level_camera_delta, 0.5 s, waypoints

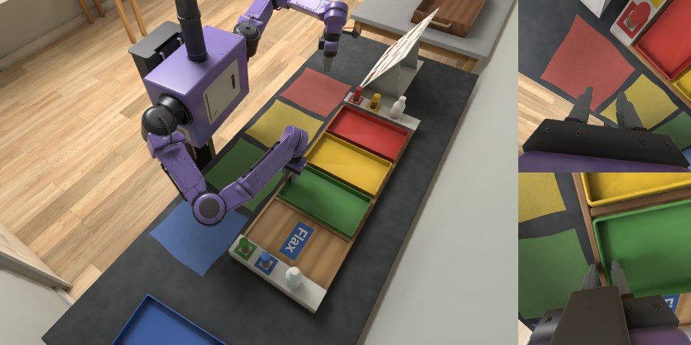R 91 951 622, 0 100 -1, 82 -1 -57, 26. L 257 809 1077, 0 100 0, -12 0 -99, 44. Base. Camera 1800, -2 83 56, 100 3 0

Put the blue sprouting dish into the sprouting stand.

R499463500501499500500 L500500500 B500500500
